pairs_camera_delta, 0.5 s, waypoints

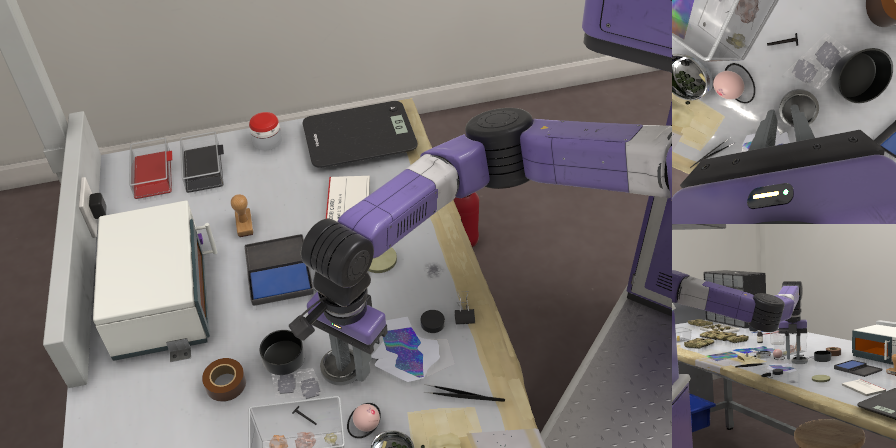R 27 222 1269, 10 70 71, -82 -35 46, 26. Camera 1080, -10 -70 -71

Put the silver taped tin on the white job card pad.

position x=-1 y=+0 z=+0 grip=-26
